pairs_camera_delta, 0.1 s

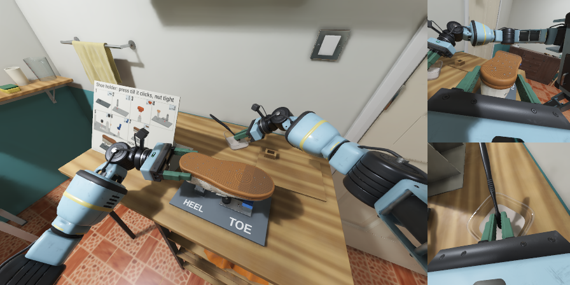R 110 -30 694, -70 27 66, 43 -58 69, 12. L -66 63 435, 99 10 -10, -14 65 -75, 76. Base. Camera 466, 0 -77 -64

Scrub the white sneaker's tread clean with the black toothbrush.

R: position x=+0 y=+8 z=+6 grip=-12 | L: position x=+0 y=+0 z=+0 grip=-10 | base forward=+0 left=+0 turn_left=+0.0
